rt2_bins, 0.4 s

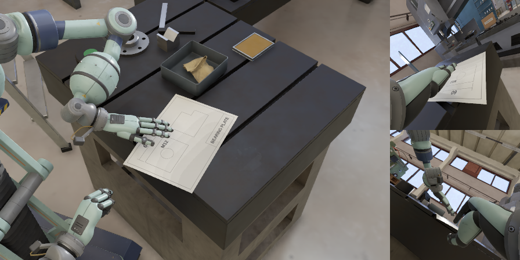R 417 42 890, 13 81 -57, 10 56 82, 17, tips 15 24 124, 15 69 125, 6 43 74, -10 40 66. L 415 244 882, 29 13 -95, -85 -42 -32, 30, tips 57 -103 75, 27 -143 97, 4 -154 102, -17 -145 98. Camera 823 -392 1810, -23 61 -76, 94 34 0

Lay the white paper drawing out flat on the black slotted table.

0 128 128 128 128 128 128 208 128 128 128 128 128 128 128 128 128 128 128 128 124 119 97 128 127 128 175 127 127 128 128 128 128 128 128 128 128 128 128
